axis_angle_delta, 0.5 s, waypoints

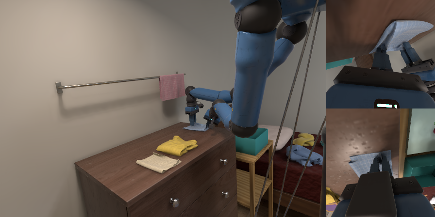R 631 -194 211, -1 0 -100, 0 -100 0, 13. L 513 -198 216, 60 -43 -67, 80 33 50, 2. Base. Camera -109 801 558, 71 -69 -18, -71 -70 -10

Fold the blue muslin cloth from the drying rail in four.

right position: 0.0 -1.0 0.0; rotation: -0.39 -0.92 -0.01 0.3; gripper: 2.8
left position: 0.0 0.0 0.0; gripper: 0.0
base: 0.0 0.0 0.0
